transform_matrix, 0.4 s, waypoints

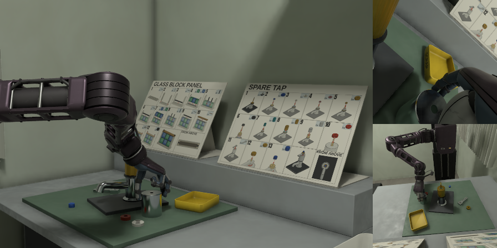R 527 -215 871, 0 0 -100, 98 -19 0, 65, tips 12 1 105, 20 78 105, 5 78 105, -8 34 53, -18 33 47. Camera -186 -1143 1202, 67 74 -11, 74 -67 1
matrix: 0.189 0.982 0.003 0.527 0.982 -0.189 0.000 -0.215 0.000 0.003 -1.000 0.871; gripper: 0.065; thumb: 0.012 0.001 0.105; index: 0.020 0.078 0.105; middle: 0.005 0.078 0.105; ring: -0.008 0.034 0.053; little: -0.018 0.033 0.047

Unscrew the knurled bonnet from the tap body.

matrix: 0.257 0.967 0.004 0.530 0.967 -0.257 0.002 -0.203 0.003 0.003 -1.000 0.921; gripper: 0.057; thumb: 0.012 0.007 0.105; index: 0.020 0.075 0.105; middle: 0.005 0.075 0.105; ring: -0.008 0.034 0.055; little: -0.018 0.033 0.050
